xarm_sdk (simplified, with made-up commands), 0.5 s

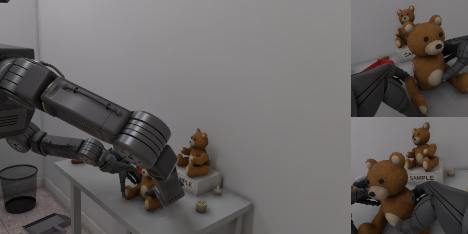R 453 -269 45, 2 82 -57, 100 -2 0, 54, tips 14 8 105, 18 74 106, 4 75 105, -10 70 102, -23 74 92. L 432 -193 30, 8 -48 -87, -100 -1 -9, 80, tips 13 6 105, 17 -87 105, 3 -86 106, -10 -80 102, -23 -79 90. Base. Camera -274 -940 562, 75 61 -25, 65 -76 6
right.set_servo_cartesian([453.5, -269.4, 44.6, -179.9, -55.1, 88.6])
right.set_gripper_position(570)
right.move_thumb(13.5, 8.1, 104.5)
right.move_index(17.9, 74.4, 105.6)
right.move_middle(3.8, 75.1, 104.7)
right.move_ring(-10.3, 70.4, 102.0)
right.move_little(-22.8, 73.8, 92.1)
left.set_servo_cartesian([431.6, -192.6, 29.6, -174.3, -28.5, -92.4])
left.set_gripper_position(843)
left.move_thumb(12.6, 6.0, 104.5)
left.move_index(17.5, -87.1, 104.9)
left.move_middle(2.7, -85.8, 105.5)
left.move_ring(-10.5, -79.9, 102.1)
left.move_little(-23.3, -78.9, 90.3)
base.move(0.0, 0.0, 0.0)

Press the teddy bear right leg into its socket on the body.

right.set_servo_cartesian([453.6, -259.5, 43.4, -179.8, -55.0, 88.5])
right.set_gripper_position(410)
right.move_thumb(12.4, 35.8, 98.5)
right.move_index(17.4, 59.6, 104.7)
right.move_middle(3.7, 65.7, 103.8)
right.move_ring(-10.0, 66.4, 101.9)
right.move_little(-22.6, 74.3, 92.0)
left.set_servo_cartesian([431.1, -209.9, 29.5, -174.2, -28.5, -92.4])
left.set_gripper_position(684)
left.move_thumb(13.0, -36.4, 103.5)
left.move_index(15.2, -55.8, 107.7)
left.move_middle(4.8, -66.6, 105.0)
left.move_ring(-10.5, -79.7, 102.1)
left.move_little(-23.6, -79.9, 89.3)
